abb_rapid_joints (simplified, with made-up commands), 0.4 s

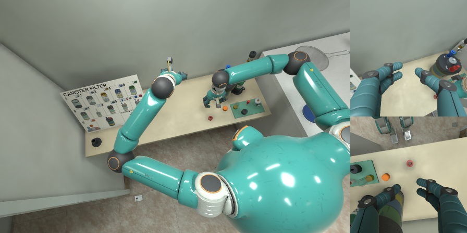R joints 93 31 -79 96 88 -83 6, 414 12 137, 0 0 -100, 23 97 0, 33, tips 0 -25 145, 12 25 146, -12 24 147. L joints 65 68 -26 119 -108 76 -58, 522 178 367, 65 -36 -67, -49 -87 0, 25, tips 0 22 145, 12 -20 146, -12 -20 147. Torso joints 483. Base. Camera 73 285 988, 38 -5 -93, -33 -94 -8
T_ROB_R: MoveAbsJ [92.7,31.3,-78.9,95.7,88.1,-83.2,6.4], v10, fine, tool0;
T_ROB_R: g_MoveTo 32.5;
T_ROB_R: Set_thumb [0.0,-25.2,145.3];
T_ROB_R: Set_index [11.5,24.5,146.3];
T_ROB_R: Set_middle [-11.5,24.5,146.5];
T_ROB_L: MoveAbsJ [65.2,67.7,-26.4,119.3,-108.1,76.3,-57.8], v10, fine, tool0;
T_ROB_L: g_MoveTo 25.0;
T_ROB_L: Set_thumb [0.0,21.7,145.4];
T_ROB_L: Set_index [11.5,-20.5,146.4];
T_ROB_L: Set_middle [-11.5,-20.3,146.7];
Set_torso [483.3];
Set_base [0.0,0.0,0.0];

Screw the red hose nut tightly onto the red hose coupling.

T_ROB_R: MoveAbsJ [88.6,27.4,-84.3,97.6,82.0,-77.6,-29.9], v200, fine, tool0;
T_ROB_R: Set_thumb [0.0,-25.2,145.2];
T_ROB_R: Set_index [11.5,25.0,146.5];
T_ROB_R: Set_middle [-11.5,24.7,146.5];
T_ROB_L: MoveAbsJ [65.2,67.6,-26.4,119.2,-108.1,76.3,-57.9], v10, fine, tool0;
T_ROB_L: g_MoveTo 25.1;
T_ROB_L: Set_thumb [0.0,21.2,145.6];
T_ROB_L: Set_index [11.5,-20.6,146.4];
T_ROB_L: Set_middle [-11.5,-20.4,146.6];
Set_base [0.1,0.0,0.0];
